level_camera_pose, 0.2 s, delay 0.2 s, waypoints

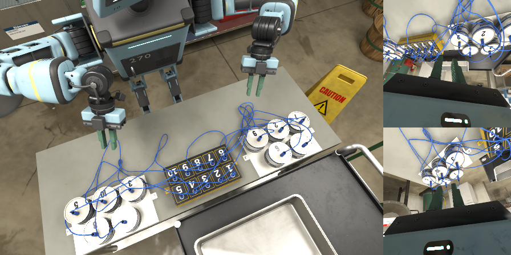R -269 634 252, -6 82 -57, 99 -1 -11, 22. L 211 641 453, -6 83 -56, 100 0 -10, 22. Base. Camera 876, -1 90 44, 100 1 0
R433658313494582443599499489022 L553660363494583444600500490022 B500500500

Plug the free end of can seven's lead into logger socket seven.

done
